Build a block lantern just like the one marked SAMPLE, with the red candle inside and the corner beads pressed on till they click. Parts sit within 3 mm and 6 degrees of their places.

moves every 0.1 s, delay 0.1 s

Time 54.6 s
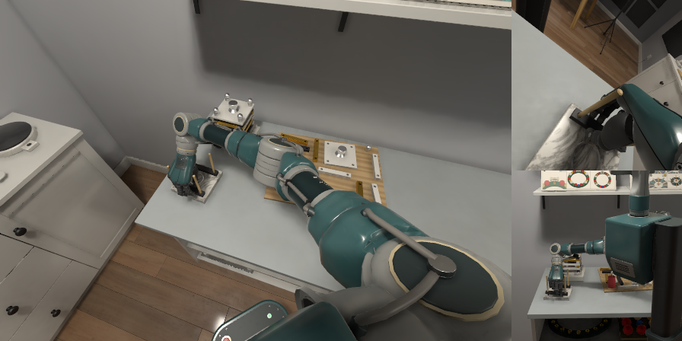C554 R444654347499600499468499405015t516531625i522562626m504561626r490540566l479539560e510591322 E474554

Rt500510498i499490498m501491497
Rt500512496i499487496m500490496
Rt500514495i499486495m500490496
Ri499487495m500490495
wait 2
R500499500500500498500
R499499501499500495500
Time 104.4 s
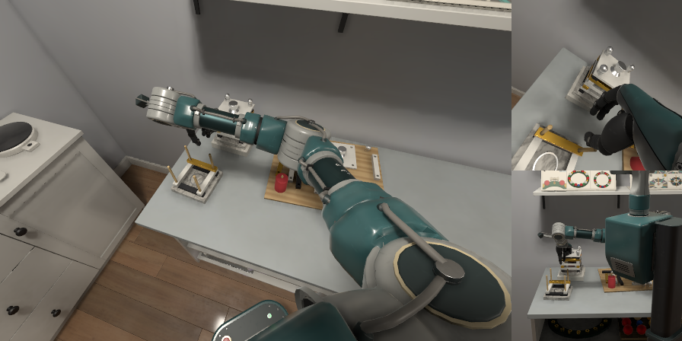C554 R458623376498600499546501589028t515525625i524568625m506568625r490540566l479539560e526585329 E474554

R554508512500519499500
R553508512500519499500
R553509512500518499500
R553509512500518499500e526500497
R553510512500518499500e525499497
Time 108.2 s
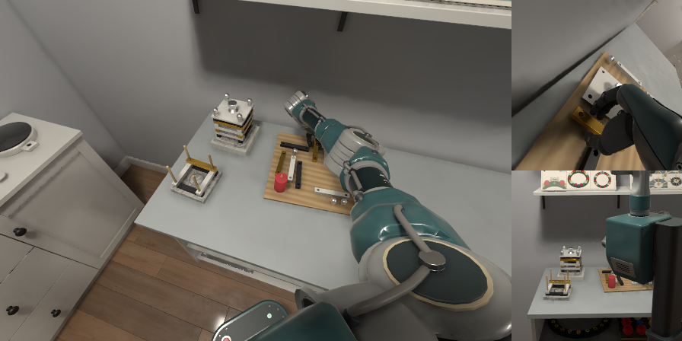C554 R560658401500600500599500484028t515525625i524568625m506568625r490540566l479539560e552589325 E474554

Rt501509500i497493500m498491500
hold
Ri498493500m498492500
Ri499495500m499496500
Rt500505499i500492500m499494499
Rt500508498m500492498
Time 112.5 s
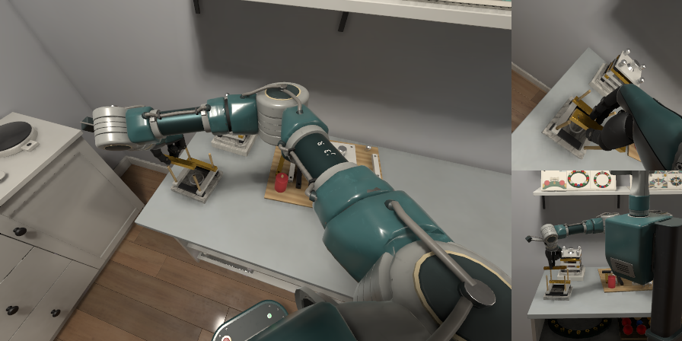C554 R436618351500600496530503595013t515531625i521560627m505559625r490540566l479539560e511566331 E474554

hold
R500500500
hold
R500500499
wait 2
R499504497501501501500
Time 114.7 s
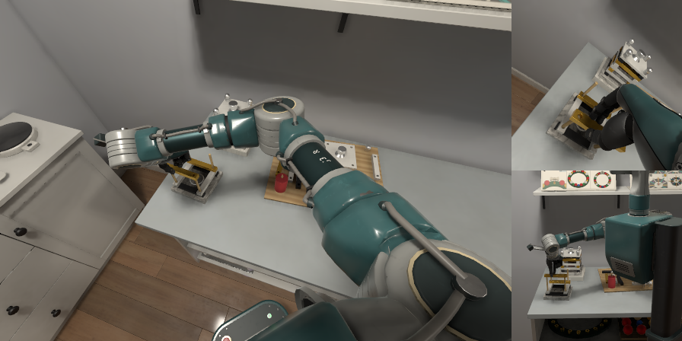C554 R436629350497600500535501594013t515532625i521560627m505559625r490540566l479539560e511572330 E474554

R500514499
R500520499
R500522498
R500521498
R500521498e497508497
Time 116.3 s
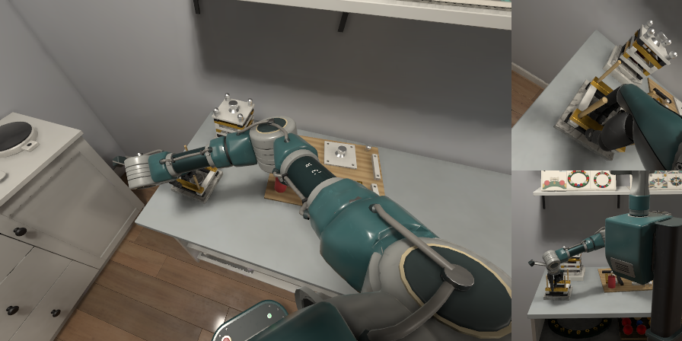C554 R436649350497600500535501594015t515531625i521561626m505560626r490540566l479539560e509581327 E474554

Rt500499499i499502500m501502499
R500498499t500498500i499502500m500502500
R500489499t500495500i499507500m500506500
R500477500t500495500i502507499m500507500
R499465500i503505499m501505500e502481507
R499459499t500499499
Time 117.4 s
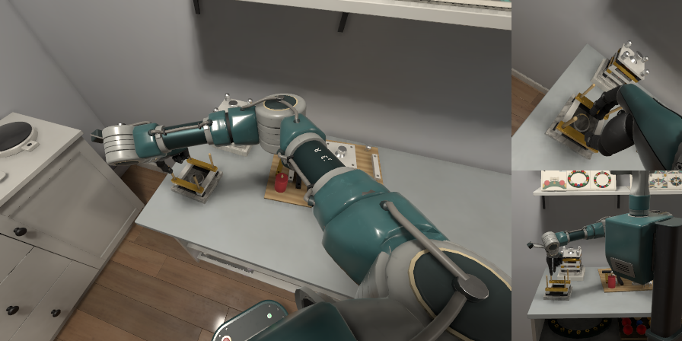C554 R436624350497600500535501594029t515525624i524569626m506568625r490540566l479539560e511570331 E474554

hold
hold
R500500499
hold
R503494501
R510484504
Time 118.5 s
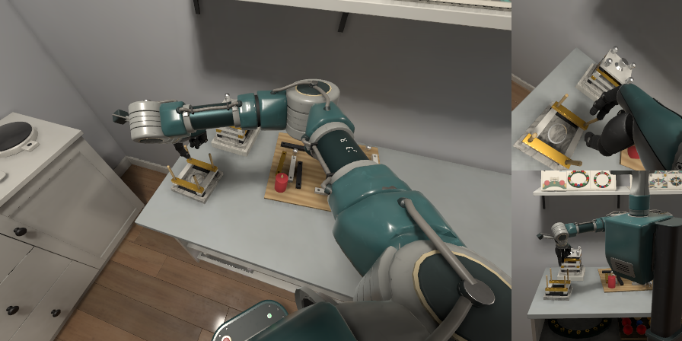C554 R452619359498600500532501595029t515525624i524569626m506568625r490540566l479539560e525566334 E474554

R549512524500497499500e548499499
R550512520500497499500
R553513516500497499500
R555513510500497499500
R556513504500497499500
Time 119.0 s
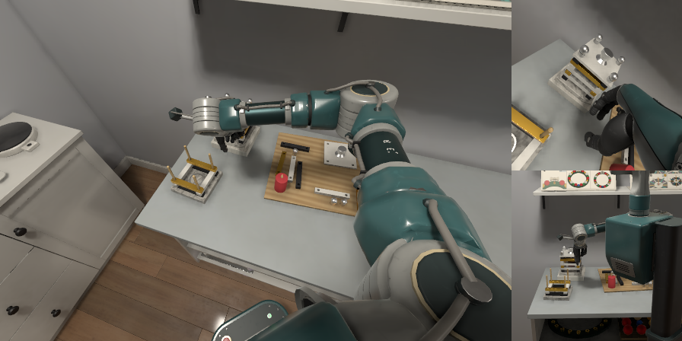C554 R479625371500600500527500596029t515525624i524569626m506568625r490540566l479539560e551565333 E474554

R555513498500497500500e551497482
R555513494500497500500e549495479
R555512490e549495475
R554513485500498500500e549495471
R553513481500497500500
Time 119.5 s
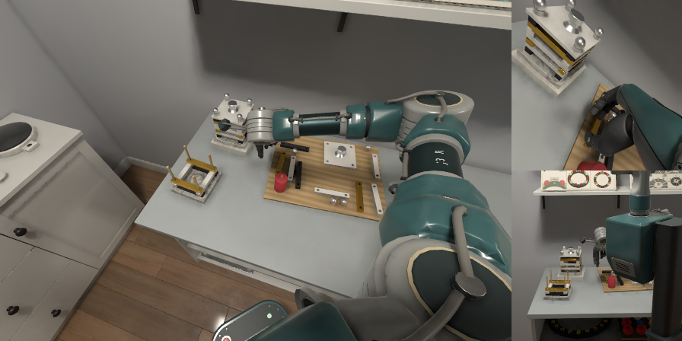C554 R507632369500600500522500598029t515525624i524569626m506568625r490540566l479539560e577564323 E474554

R552512478
R552512477500498499500
R551513476500498499500
R551513476500498500500
R552512476500498500500
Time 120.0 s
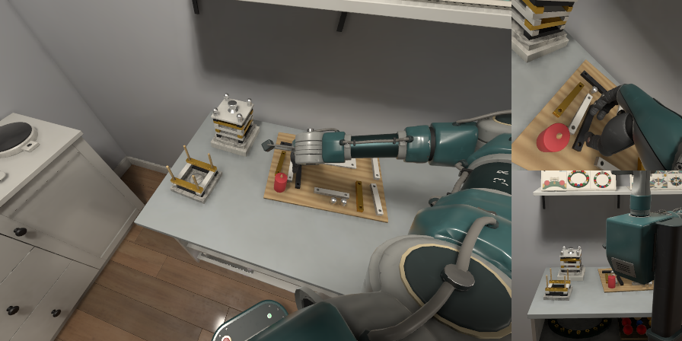C554 R534639358501600500518500598029t515525624i524569626m506568625r490540566l479539560e598560305 E474554

R552512476500497500500
R551512476
R541516480499498500500
R526522487
R512520494
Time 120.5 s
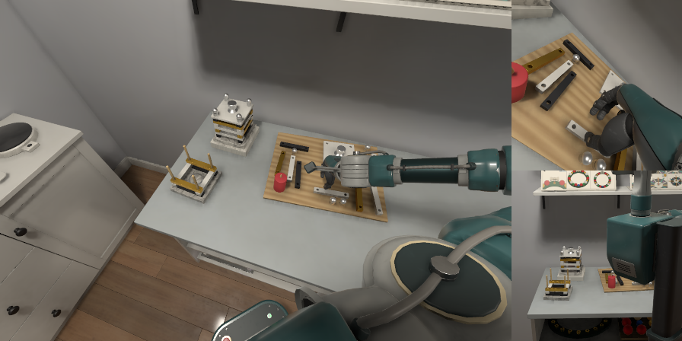C554 R558647348500600500514500599029t515525624i524569626m506568625r490540566l479539560e610552286 E474554

R504511497
hold
hold
hold
R498508499501502500500
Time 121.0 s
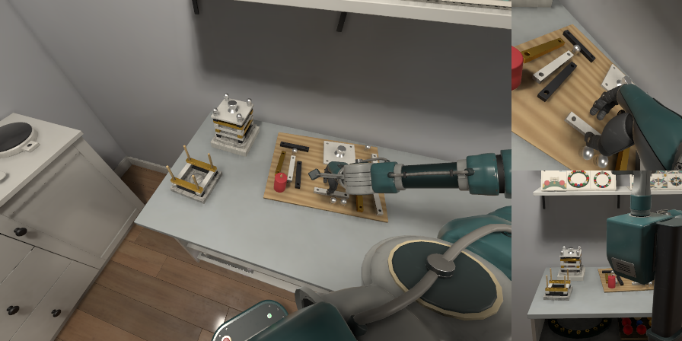C554 R560651347500600500514500599029t515525624i524569626m506568625r490540566l479539560e611552286 E474554

R497516499501503500500
R497519498
R498514498500501500500
R500508498
hold
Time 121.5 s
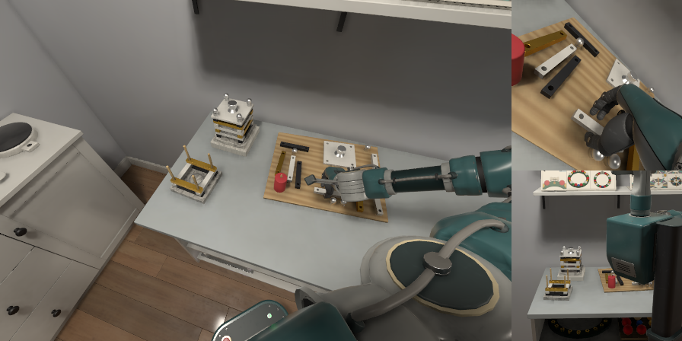C554 R559658346500600500517500599029t515525624i524569626m506568625r490540566l479539560e608555290 E474554

hold
hold
Rt501509500i498493500m498491500
hold
Ri498492500m498492500
Ri499494499m499496499
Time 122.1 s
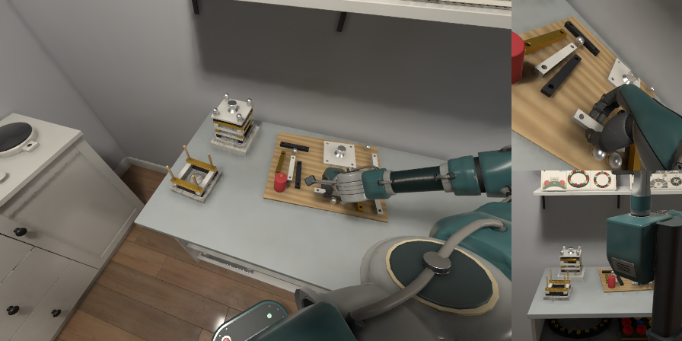C554 R559658346500600500517500599016t516531624i522563626m504561626r490540566l479539560e608555290 E474554

Rt500505500i499493499m500494499
Rt500508499i499491498m500493498
Rt500511499i499490498m501492498
Rt500514497i499489497m501492497
Rt500518495i499488496
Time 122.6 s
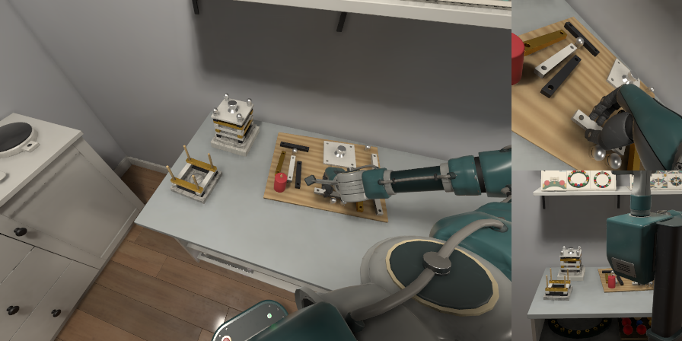C554 R559658347500600501517499599013t516530626i521559626m504558626r490540566l479539560e608555290 E474554

Rt500519494m501494496
hold
hold
R498487499
R493473499500499500500
R479465497500496500500t498497500i501504501m499503502
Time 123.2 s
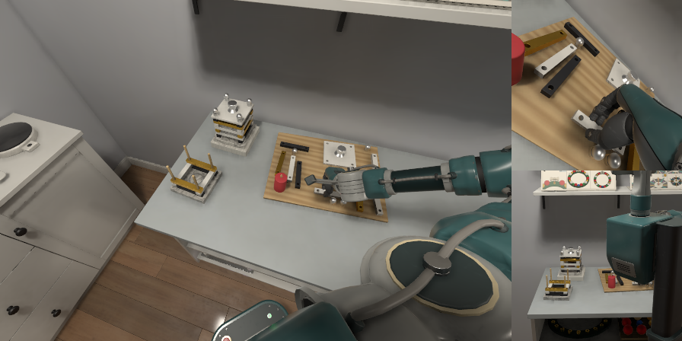C554 R559656346500600500517500599003t515537624i520554625m505555624r490540566l479539560e609554289 E474554

R464465495500493500500m499506503
R455472494500491500500
R468485496500494500500
R486496497
hold
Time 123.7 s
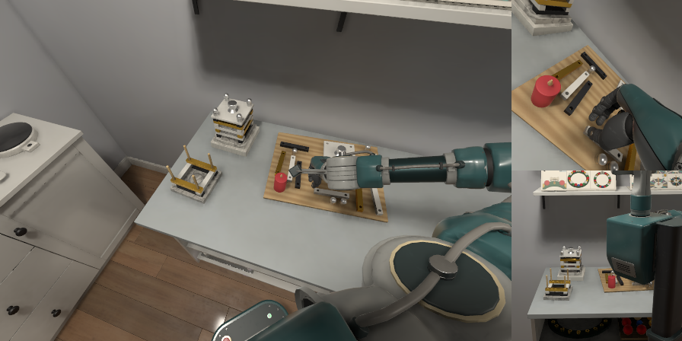C554 R544642345500600500507500600009t513535624i521558626m504558625r490540566l479539560e609554290 E474554

hold
R507500509500501500500t502497500i502504500m502504500
R514501520500502500500t502491500i502510500m502510500
R524502528500504500500
R530504524500505500500
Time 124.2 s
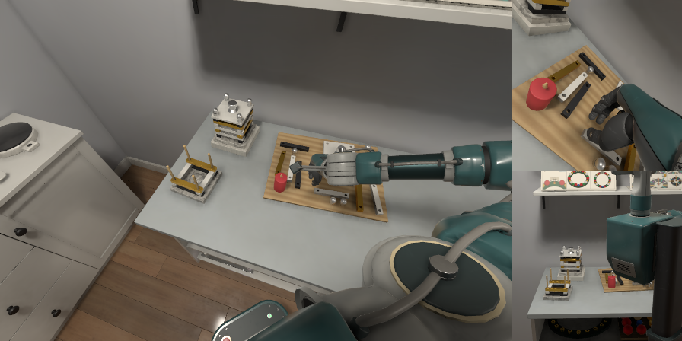C554 R546642349500600500508500600016t515531624i523562626m506562625r490540566l479539560e609554290 E474554

R529507500500506500500
R523509475501505500500
R513515471501503500500
R505519482500502500500
R501515494
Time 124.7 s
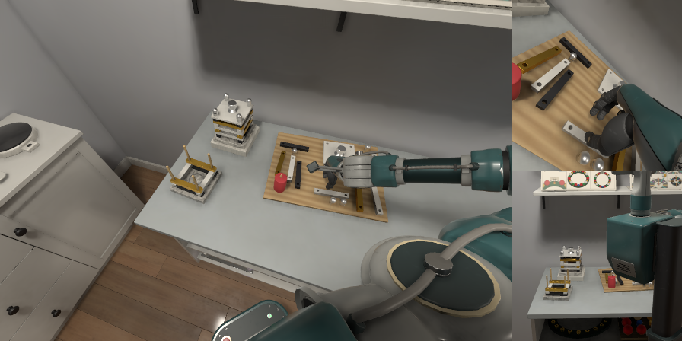C554 R559647347500600500516500599028t515526624i523568626m506568625r490540566l479539560e611551285 E474554

hold
hold
hold
hold
R499499499
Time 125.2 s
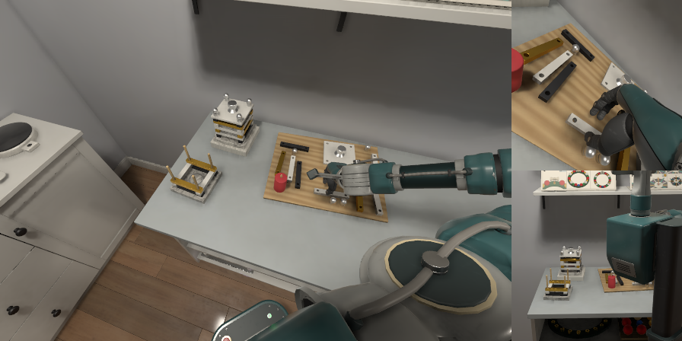C554 R559651346500600500517500599028t515525624i523568626m506568625r490540566l479539560e610552286 E474554

hold
R499499500
hold
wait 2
R498508498501499500500
R497517498500498500500
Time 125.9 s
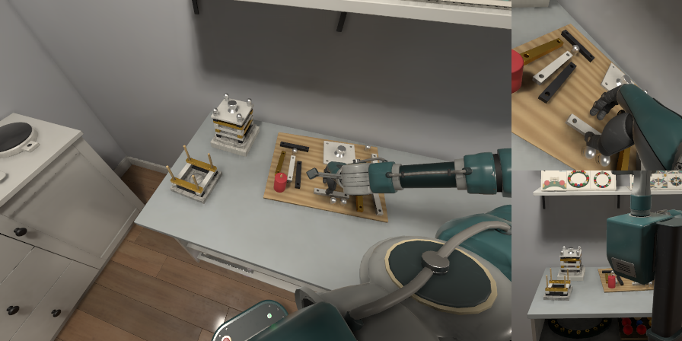C554 R559651346500600500517500599028t515525624i523568626m506568625r490540566l479539560e610552286 E474554

R498520499500498500500
R499516499
R499509499
hold
hold
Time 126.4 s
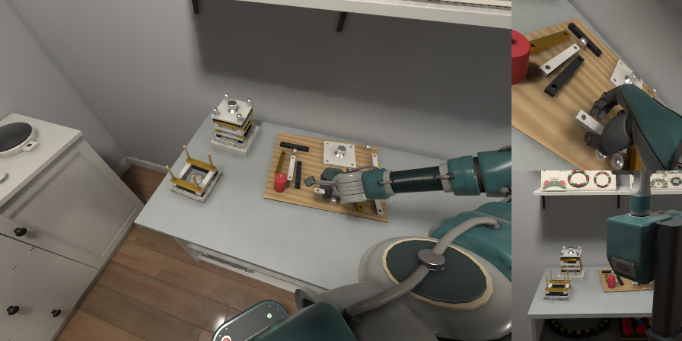C554 R558658346500600500515500599028t515525624i523568626m506568625r490540566l479539560e608555290 E474554

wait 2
Rt501507500i498493500m498493500
Rt501508500i498492500m498491500
Ri498492500m498491500
Rt500504500i499495499
Rt500506500i499493499m500495499
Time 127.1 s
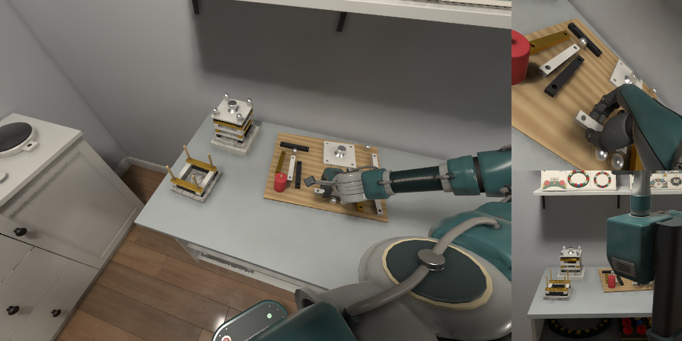C554 R558658346500600500515500599015t516531625i521561626m504560626r490540566l479539560e608555291 E474554

Rt500509499i499491497m500494498
Rt500512498i500489497m501493498
R500500498t500515497i500488496m501493497
Rt501518495i500488496
Rt501521493i499487495m501494496
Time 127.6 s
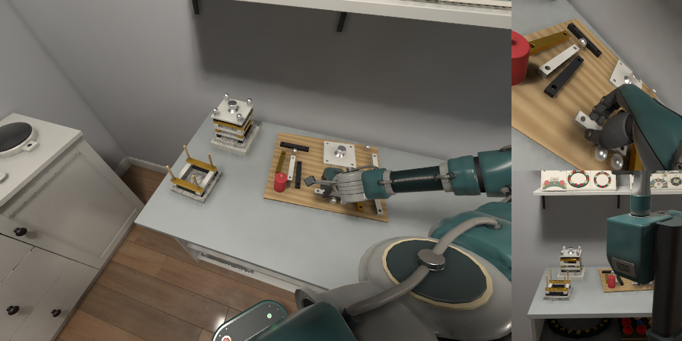C554 R558658346500600500515500599013t516530626i521559626m504558626r490540566l479539560e608555291 E474554

hold
hold
R498487499t498504498i500499499m499500500
R493472499500499500500t498507497i499498499m497500500
R480464497500496500500t498510496m497499501
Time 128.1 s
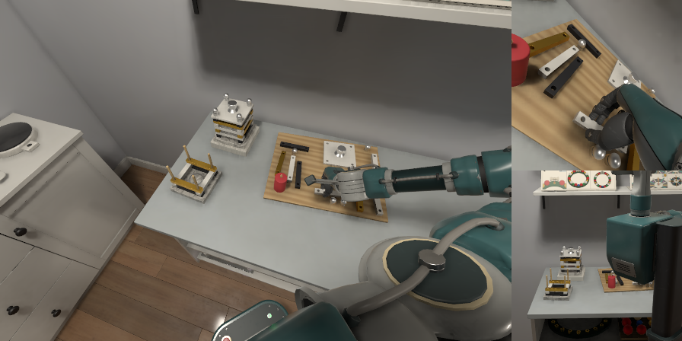C554 R558655346500600500515500599014t515530625i521559626m505560625r490540566l479539560e609554290 E474554

R466465495500493500500t500513495i499496498m498496500
R454472494500491500500t501515495i500493498m500494499
R448478493500490500500t502516496i500490497m502491497
R446483492500489500500
R446483493500489500500
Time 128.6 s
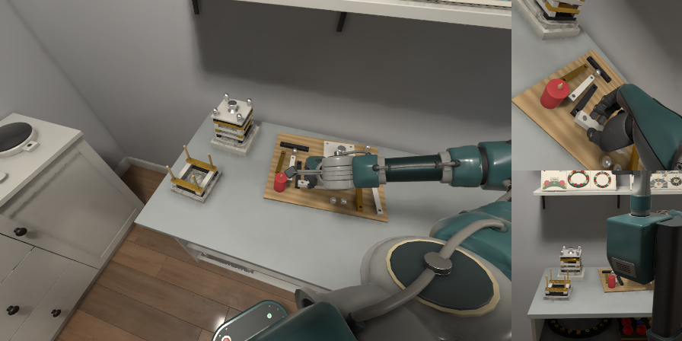C554 R538640343500600500501500600013t514533624i521561626m502560627r490540566l479539560e608554291 E474554

R446483494500489500500
R446483494500488500500e477513530
R446484496500487500500e473509532
R446484499500486500500
R446485500500485500500
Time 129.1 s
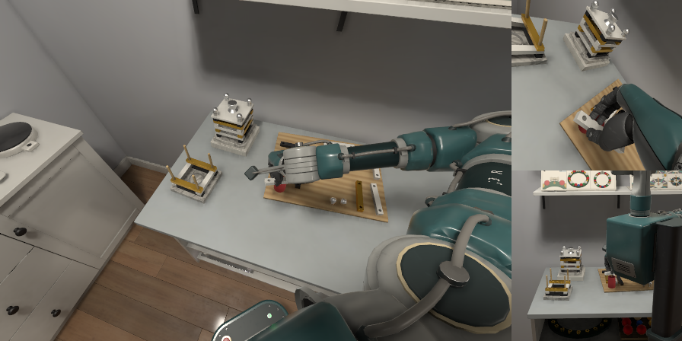C554 R511632341500600500479500598013t514533625i521561626m503560627r490540566l479539560e597562306 E474554

R446486502500484500500
R446486504500483500500
R446487506500483500500
R447487508500482500500e462499523
R447488509500481499500e462496522
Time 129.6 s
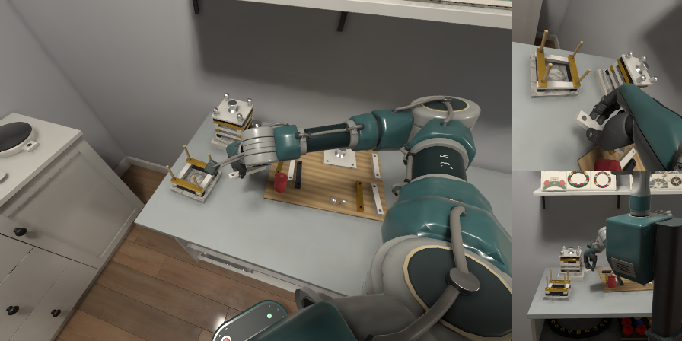C554 R483625344501600499452501588013t514533625i521561626m503560627r490540566l479539560e579565321 E474554

R449489510500481499500e462496519
R450490511500481499500e464497516
R451490512500481500500e463494514
R452490512500481500500e462496512
R452491512500482500500e461497510
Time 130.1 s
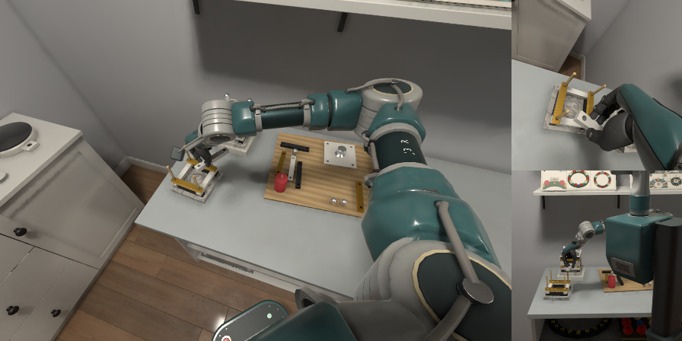C554 R458620350504600499425503566013t514532625i521561626m503560627r490540566l479539560e559563331 E474554

R452490512500482500500e459497508
R452490512500482499500e455494507
R455492511500482499500
R465500508500486500500
R477507505501491500500
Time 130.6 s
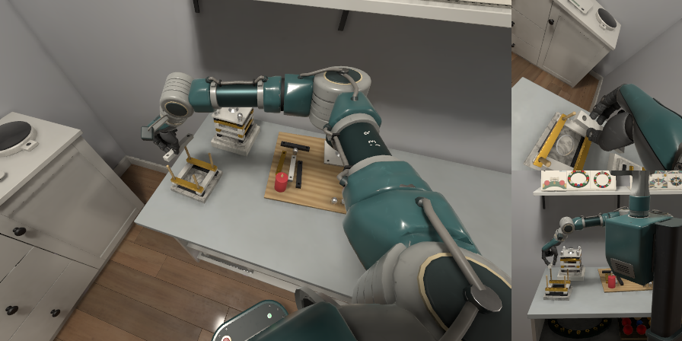C554 R434615357506600499408505539013t514532625i521561626m503560627r490540566l479539560e537560335 E474554

R490508502501495500500
hold
hold
hold
hold
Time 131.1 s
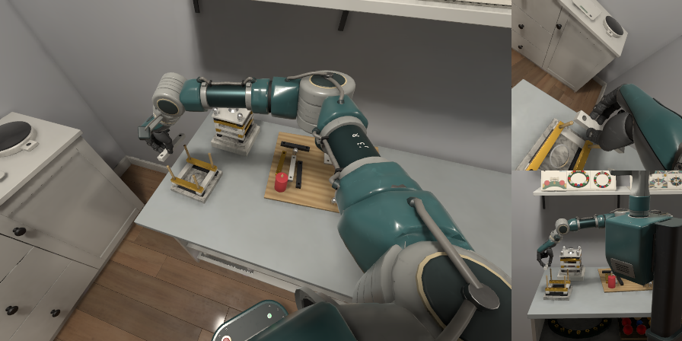C554 R430617358505600500406505533013t514532625i521561626m503560627r490540566l479539560e531562335 E474554

hold
R500500498
hold
R500500498
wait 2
R500502498502501501500
R500505497503501502500
R501507497504501502500
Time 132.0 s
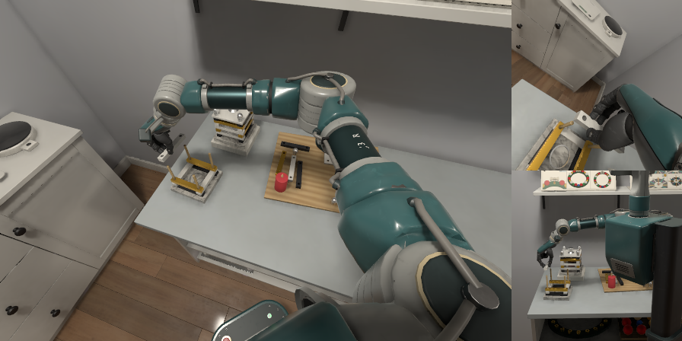C554 R430618358504600502406504534013t514532625i521561626m503560627r490540566l479539560e531562335 E474554

R501507497505502503500
R500507497505502503500
R500509497505502503500
R500511497504501502500
R500512497
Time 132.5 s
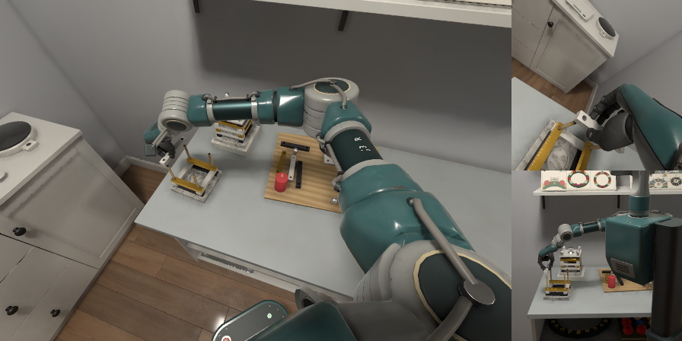C554 R430623358500600510407496537013t514532625i521561626m503560627r490540566l479539560e534565335 E474554

R500510498501500501500
R500507498
R500506498
R500506498t499503499i500496499
Rt499505499i500494499
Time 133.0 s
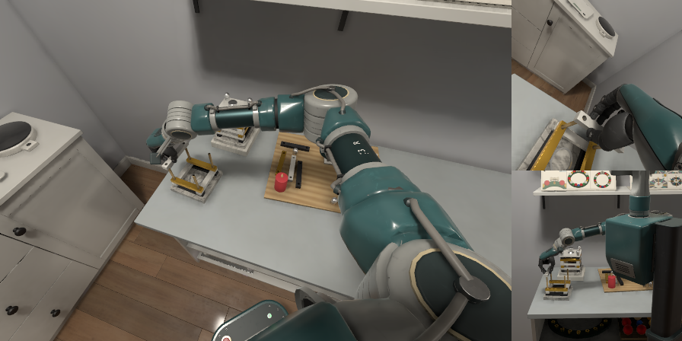C554 R430627357499599511407495537013t514532625i521561626m503560627r490540566l479539560e534568334 E474554

Rt500507499i500492498
Rt501512497i500491497
Rt501516496i500491497
Rt502520494
hold
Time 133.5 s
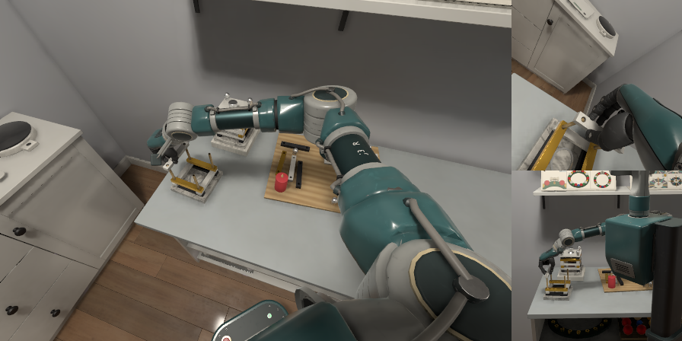C554 R431628357499599511407495537013t514530625i522558626m503558627r490540566l479539560e535569334 E474554

hold
Rt499506498i498499499
Rt500509497
Rt500512496i497497498
Rt501516495i499496498
Rt502518494i500494498
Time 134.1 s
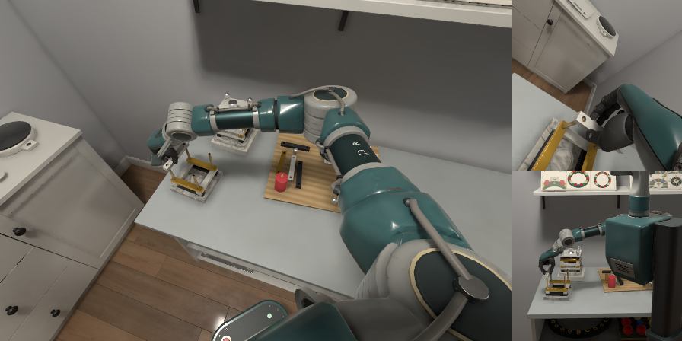C554 R431628357499599511407495537014t514531625i519560625m503559627r490540566l479539560e535569334 E474554

R500503499t502521493i502493498
R500508499
R500514498e497503499
R500517498t499503500i500495500e497506498
R499518498t499504500i499493499
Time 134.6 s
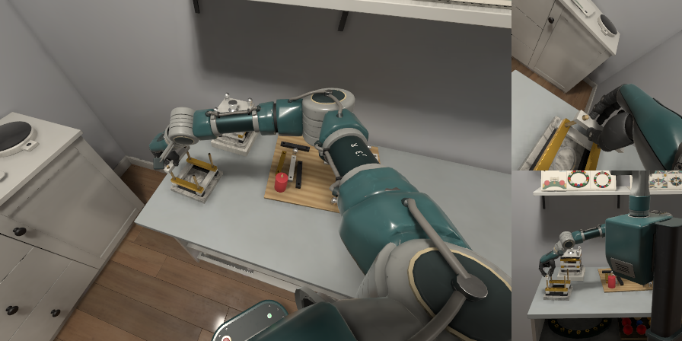C554 R431632357499599511407495537013t515533624i522561626m503560627r490540566l479539560e534570334 E474554

R500519498t499506500i499491499
R500519498t500510499i499490497
R501521498t501515496i499490496
R502521498t502518494i499494497
R502518498
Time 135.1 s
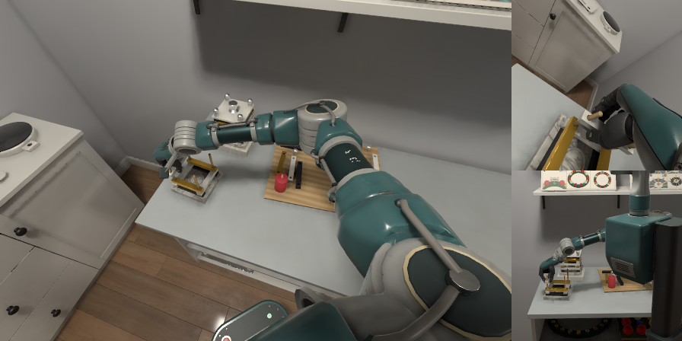C554 R430642358499599511407495537008t513533625i520557625m503556626r490540566l479539560e533575333 E474554

R500508498t500497499i501505501
Rt498487502i503510502
R499501498t498483504i502507502
Rt499494502i500501500
Rt500502500i499497500
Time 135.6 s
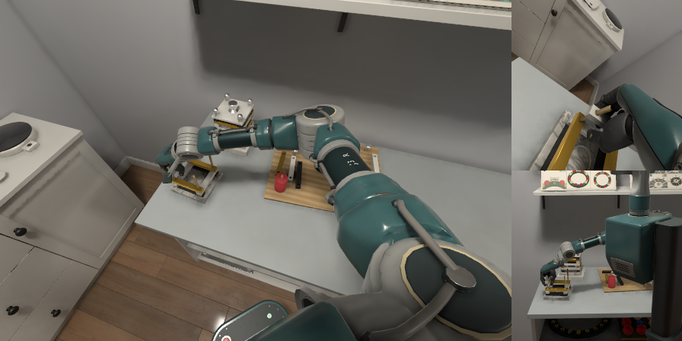C554 R431645358499599511407495537014t513529625i522562626m504552624r490540566l479539560e532578332 E474554

Rt501506499i499497499
hold
R500500499t502502500i501500500m501503501
Rt502495500i503507500m502513501
Rt501491500i502510500m502517501
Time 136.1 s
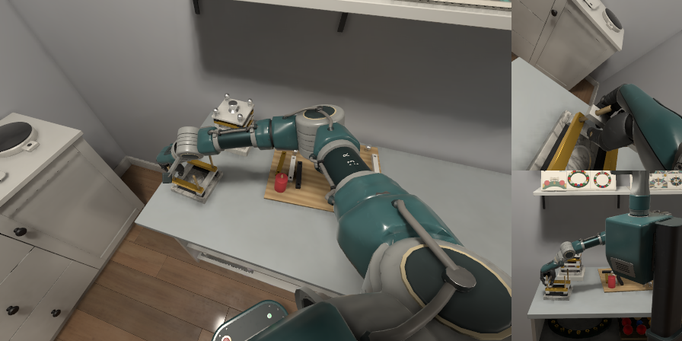C554 R431645358499599511407495537008t514534624i522559625m504554625r490540566l479539560e532578332 E474554

hold
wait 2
Rr499501501
hold
R499499498
R499492498
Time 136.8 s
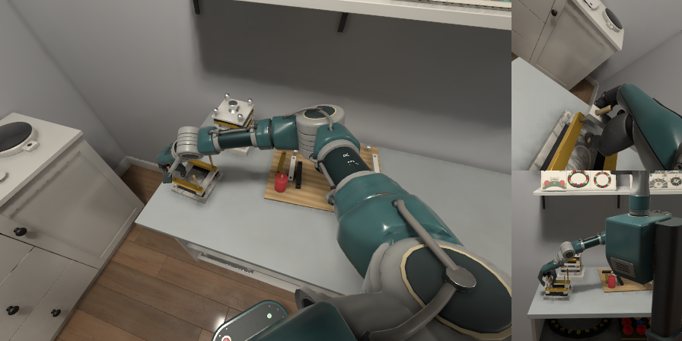C554 R431645358499599511407495537030t515525624i523569625m506570625r490540566l479539560e532578332 E474554

R499481499r500500501
R499472499
R500470499r501500500
R500470499
R499470500
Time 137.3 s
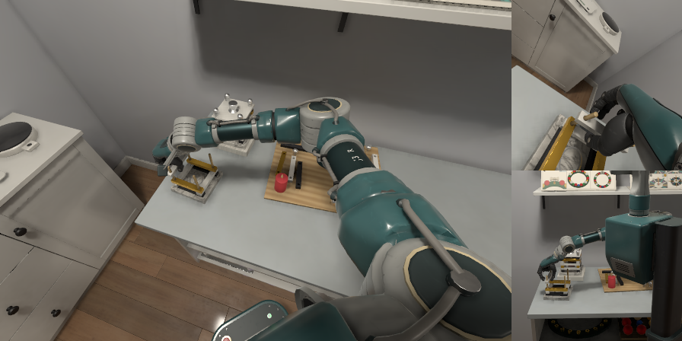C554 R431636357499599511407495537030t515524624i523569625m506570625r490540567l479539560e534574333 E474554

R500474502496498499500
R501479506490496498500
R502486507490496499500e497489502
R500493502494498500500e498494501
hold
